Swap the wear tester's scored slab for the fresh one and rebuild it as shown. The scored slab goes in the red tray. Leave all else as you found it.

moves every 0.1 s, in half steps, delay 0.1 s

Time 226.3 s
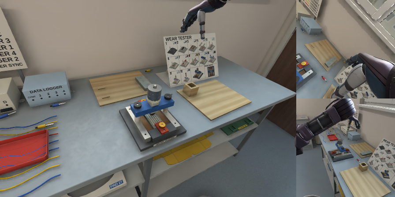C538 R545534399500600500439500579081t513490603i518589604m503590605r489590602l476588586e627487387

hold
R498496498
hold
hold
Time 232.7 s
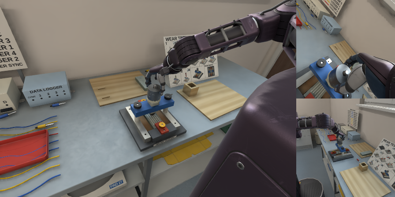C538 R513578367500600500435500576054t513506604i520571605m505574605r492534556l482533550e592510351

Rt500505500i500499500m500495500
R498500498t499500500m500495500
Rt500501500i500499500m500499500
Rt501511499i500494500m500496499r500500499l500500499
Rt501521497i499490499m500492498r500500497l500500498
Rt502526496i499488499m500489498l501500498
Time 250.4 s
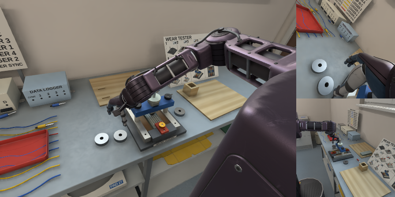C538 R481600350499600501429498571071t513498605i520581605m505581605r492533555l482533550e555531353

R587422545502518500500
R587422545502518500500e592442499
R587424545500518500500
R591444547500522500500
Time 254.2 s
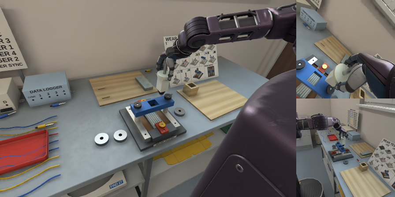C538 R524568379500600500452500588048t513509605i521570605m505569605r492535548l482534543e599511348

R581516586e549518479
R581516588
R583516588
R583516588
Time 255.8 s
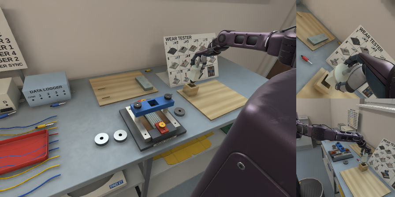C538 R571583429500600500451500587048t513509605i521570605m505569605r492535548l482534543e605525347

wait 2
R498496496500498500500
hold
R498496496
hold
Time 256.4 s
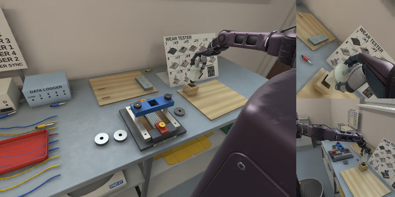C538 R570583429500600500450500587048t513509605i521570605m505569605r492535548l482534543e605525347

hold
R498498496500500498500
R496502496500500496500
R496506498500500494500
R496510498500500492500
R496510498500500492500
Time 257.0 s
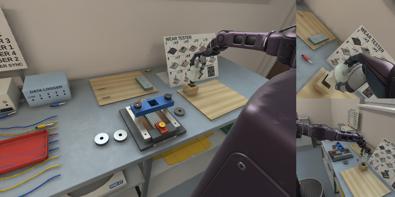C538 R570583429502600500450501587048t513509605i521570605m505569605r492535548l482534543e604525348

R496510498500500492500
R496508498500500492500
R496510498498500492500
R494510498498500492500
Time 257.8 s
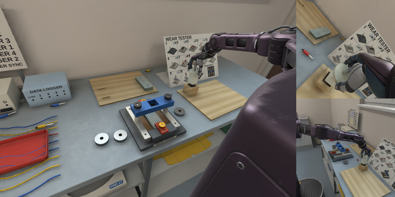C538 R569588430513599498450508586048t513509605i521570605m505569605r492535548l482534543e599527350

R496510496500500494500
R498510498
R496508498
R492504498
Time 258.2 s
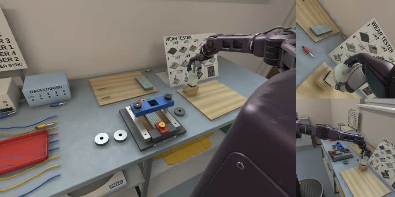C538 R569591430516599497451510586048t513509605i521570605m505569605r492535548l482534543e597527351

R490500499
R494502498
R498506496500500504500t505542486i496477495m500479494r499501499l500501499
R504506496502500508500
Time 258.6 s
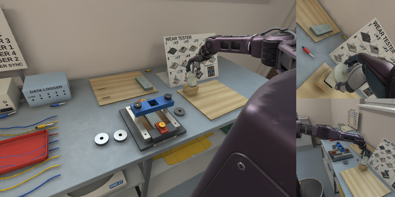C538 R568592430517599497451510586048t513509605i521569605m505568605r492535548l482534543e595528351

R510504495505500512500
R512502495505500514500
R512504493505500514500
R510506493505500512500
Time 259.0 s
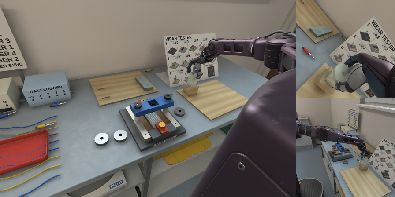C538 R569594430510599499450506586048t514508605i519570605m505569605r491535547l482535542e599530350

R510506493505500512500
R506508494
R504508496
R500510496500500502500
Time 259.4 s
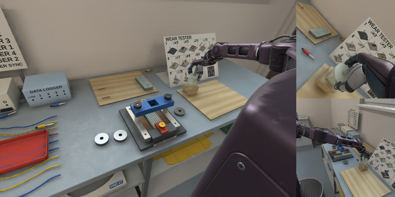C538 R571595429503600502450500586048t515508605i519570605m505568605r491535547l482535542e602532349

R500510496t501542486r500501500
R500506496
hold
hold
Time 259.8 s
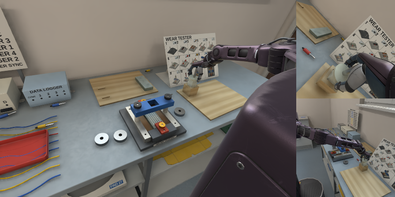C538 R571598429502600502450500586048t514508605i519570605m505569605r491536547l482535542e602534349

hold
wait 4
Rt500529494i499485498m500486497
R500496496t500507500i500496500m500496500
Rt500498500i500502500m500501500
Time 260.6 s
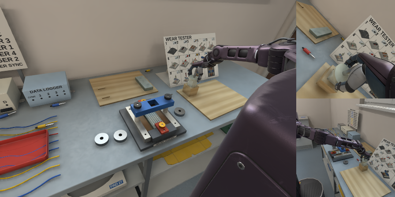C538 R571598429502600502450500586049t513508605i519570605m505569605r491536547l482535542e602534349

Rt501497500i499504500m500503500
R500494496t501493499i499507500m500506500r500500501l500500501
R500490496t500488499i500512500m500513500r500498503
R500480496t499493500i501506500m500508500r500499503l500499503e504484500
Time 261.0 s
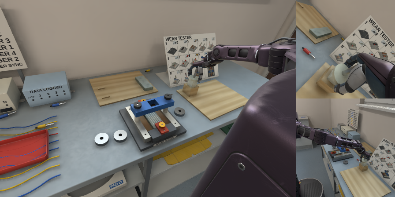C538 R571597429502600502450499586061t514502604i519576605m505574606r491536548l482535543e602533348

R498466496t499498500i501501500m500503500r500499505l501497504
R487440489500492500500t499503501l501499505
R475422475500482500500t499503500r500500503
R449422455500476500500i500499500l500500502
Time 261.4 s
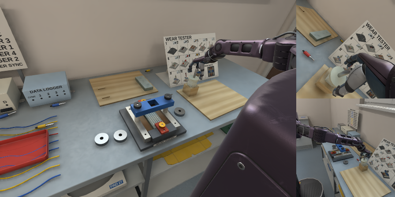C538 R570590428502600502447500585069t513498605i520580606m505580606r491535553l482533548e604529348

R431444438498476500500r500500502l500500502
R414470427498478500500e515468489
R408488421498480500500
R403498419498480500500r500499501
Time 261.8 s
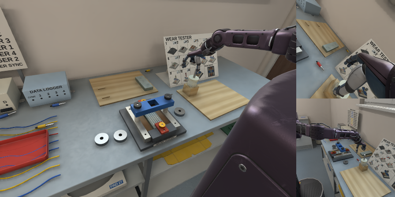C538 R556580417502600502435500576067t512500604i520579606m505580606r491535555l482533550e608523346

R405500419498480500500
R406500421498480502500
R405500419498480502500
R405500419498480502500e471492514
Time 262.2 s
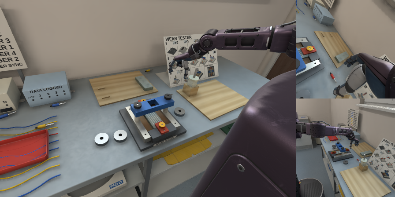C538 R538580402501600501426500567067t512500604i520579606m505580606r491534556l482533550e607520346

R407500419500480500500e463488516
R407500419500480500500e459488516
R405500419500480500500e449492519
R405500419498480502500e443496519
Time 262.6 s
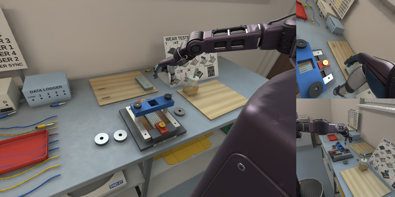C538 R521580387501600501418500557067t512500604i520579606m505580606r491534556l482533550e600518349

R406500421498480502500
R408502421498482502500
R412506425500482500500
R431516440500482500500
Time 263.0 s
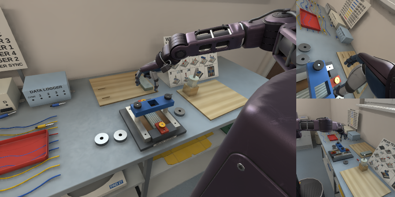C538 R503581373500600500411500546067t512500604i520579606m505580606r491534556l482533550e589518353

R452520459500484500500
R477516479498490502500
R491506490
hold
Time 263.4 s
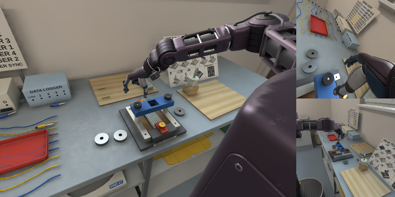C538 R494584366500600500407500538067t512500604i520579606m505580606r491534556l482533550e580520354

hold
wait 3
R500500498
Re496494500
hold
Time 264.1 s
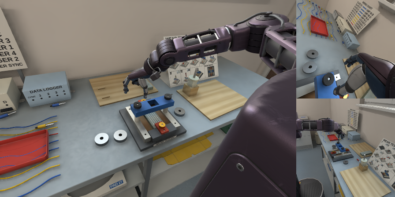C538 R494584366500600500407500537067t512500604i520579606m505580606r491534556l482533550e580520354

R498500498
hold
hold
R500498498t504502501i500503499
Rt525516500i501511497m500508500r500500504l500500501
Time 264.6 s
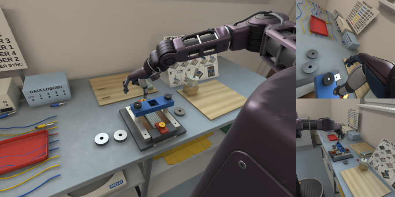C538 R494584366500600500407500538067t512500604i520579606m505580606r491534556l482533550e580519355

Rt544538490i502527488m500522498r499506526l500500513
Rt543558474i502532482m499540487r496540544l494518534
Rt516566462i501525484m498534485r494577528l484554530
Rt492553467i500512491r495576501l483564509
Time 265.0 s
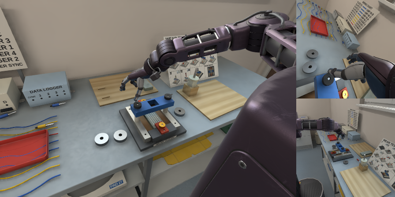C538 R494584366500600500407500538058t557534596i522604595m505604603r490541585l482534567e580519355

Rt485530480i500507493m499509492l489548489
Rt490510494i499501499m500503497l497519489
Rt497495505i495483513m500484510r501496503
Rt494483511i492454524m500444515r502462514l502486508
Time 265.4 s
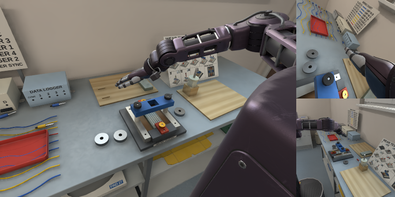C538 R494584366500600500407500537024t551585563i522618584m503625589r485616587l465598576e580519354

Rt486471510i494433518m501419488r505427497l510451508
Rt475464501i498445507m502434464r505429466l515437483
Rt476470495i500469499m502469463r504459459l511454467
Rt484481496
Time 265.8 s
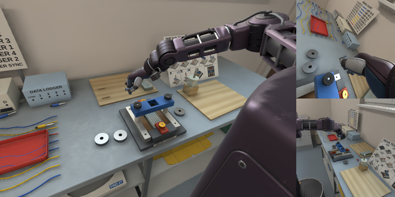C538 R494584366500600500407500538000t535558574i514555608m504543584r490544585l473549582e580519355

Rt492490497m500498494l503498488
Rt497497498i500496499m500500496r500500495l501500495
R498508498t499499499i500496499
R498528498t499499499
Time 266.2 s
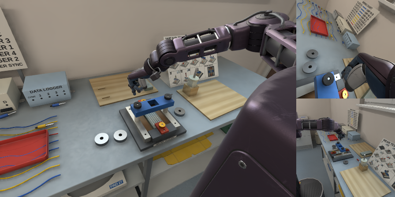C538 R494584366500600500407500538000t519538569i514543606m505536564r492533559l481533552e580519355

R498542498502500498500l500500499
R498544500t499499499i500499500
R498532494t499500499
R497518480
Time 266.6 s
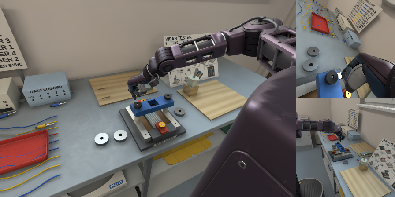C538 R494591366500600500407500537000t518537568i514541605m505537563r492533556l481533550e579523355

R500504466
R506498458
R515498453
R523500451
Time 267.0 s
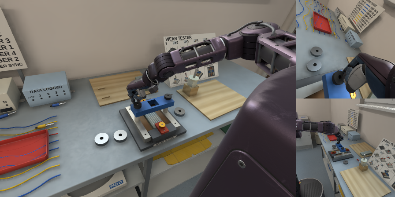C538 R494593362500600501407500538000t518537568i514544606m505537563r492533556l481533550e579526355

R532502456i501493498e526500499
R536502470
R536502492i502486497
R525500513i501489497
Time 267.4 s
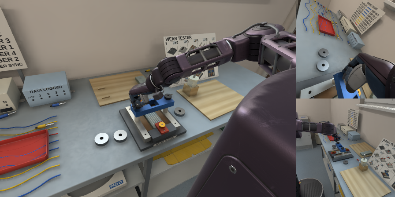C538 R498593354500600501407500537000t518537568i514547606m505537563r492533556l481533550e583526354

R505500524i500498500
R490500535i500501500
R480498539
R472498546i499503501
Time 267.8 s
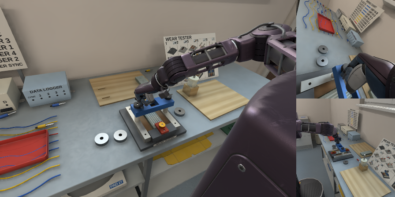C538 R501593357500600500407500537000t518537567i515535603m505537563r492533556l481533550e585525354

R464498540i499506503
R455500526i498508503
R462502504i499508503
R479500487i498509503
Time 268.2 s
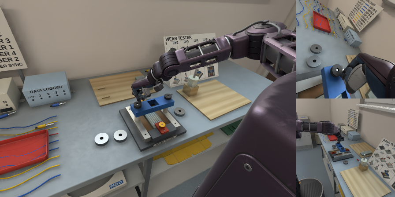C538 R497593365500600500407500537000t517537568i515536603m505537563r492533556l481533550e580525355

R499498474i499503501
R508496462i500499500
R516498455e518502499
R521500453e526500499
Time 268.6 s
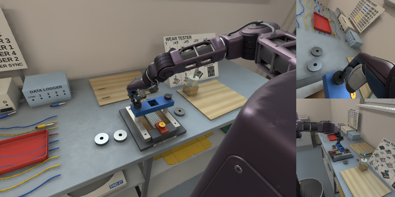C538 R494593362500600501407500538000t518537568i514545606m505537563r492533556l481533550e579525355

R530502456i502490498e526500497
R536502466i502486497
R535502488i502483496
R525500513i501486496
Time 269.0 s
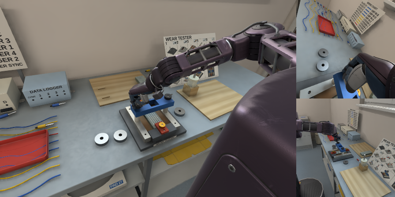C538 R498593354500600501407500537000t518537567i514549607m505537563r492533556l481533550e583526354

R505500526i500498499
R490500535i500502501
R480500537i500501500
R474498543
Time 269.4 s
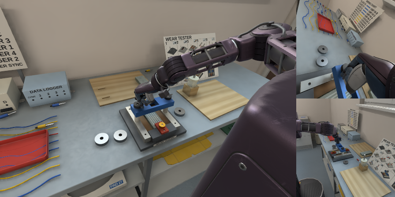C538 R501593358500600500407500537000t518536568i516534602m505537563r492533556l481533550e585525354

R464498540i499508503
R457500526i498510504
R460502504i498508503
R477500487i498506502
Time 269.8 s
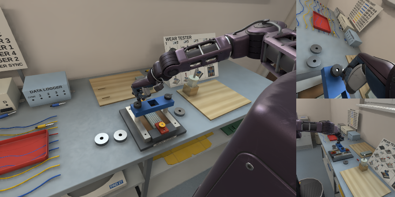C538 R497593365500600500407500537000t517536568i515536603m505537563r492533556l481533550e580524355

R499498474i499503501
R510498461i500499500
R516498455i500499500e520502499
R521500453i501496499e522502499
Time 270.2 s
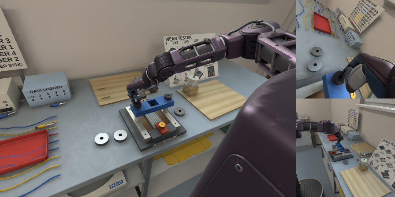C538 R494593362500600501407500538000t518537568i514545606m505537563r492533556l481533550e579525355

R530500456i502490497e528502496
R536502468i502486497e534504496
R535502488i502482495e530502496
R525502513i501485495e520498499
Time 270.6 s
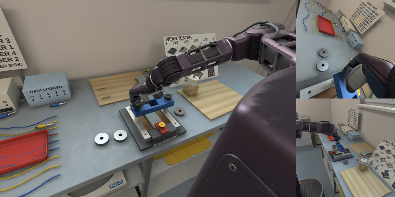C538 R498592354500600501407500537000t518537568i514550607m505537563r492533556l481533550e583526354

R505500526i500497499
R490500535i500502501
R480498537i499503501
R474498541i499504502
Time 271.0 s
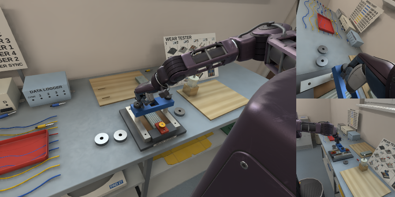C538 R501593358500600500407500537000t518537567i516533602m505537563r492533556l481533550e585525354

R466498538
R461502526i498512506e464490504
R462502506i498512505
R475502487500500500500i498510503
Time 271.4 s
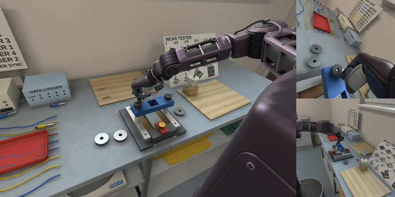C538 R497592365500600500407500537000t518536568i516534602m505537563r492533556l481533550e580523355

R495498474i499504501
R510498461i500502501
R518498455i500502501
R523500451
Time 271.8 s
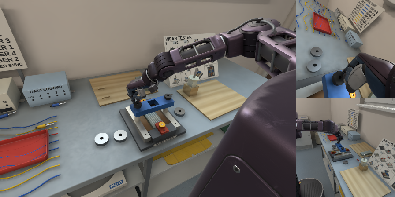C538 R494592362500600500407500537000t518537568i514544606m505537563r492533556l481533550e579524355

R530502456i501491498
R536502468i502486497
R534504490i502483496
R525502513i501486496
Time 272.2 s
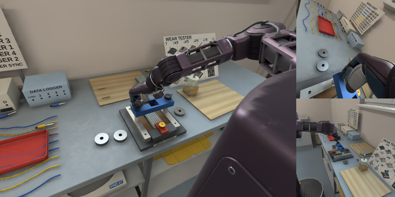C538 R498592354500600500407500537000t518537568i514549607m505537563r492533556l481533550e583525354

R507500526i500498499
R492498534i499502501
R480500537
R472500542i499505502e470486504
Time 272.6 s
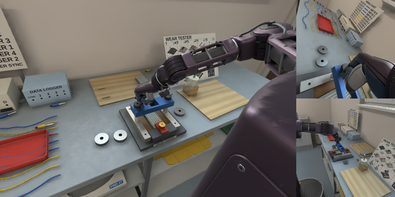C538 R501592358500600500407500537000t518537567i516534602m505537563r492533556l481533550e586525354

R466500538e466488506
R459500526i498512505
R464500510i498513506
R480504501i498512505
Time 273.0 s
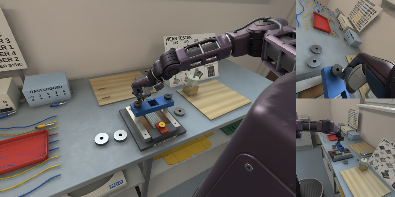C538 R497592365500600500407500537000t518537567i516533601m505537563r492533556l481533550e580522355

Ri499503501
hold
Ri500498499
R498498496i500497499
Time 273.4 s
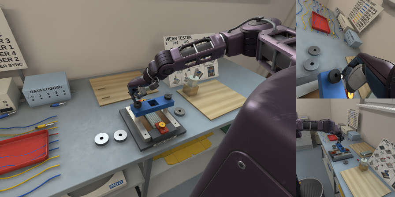C538 R495592365500600500407500537000t518537568i514542605m505537563r492533556l481533550e578523355

R493498488
R495498478
R500500466
R510500457
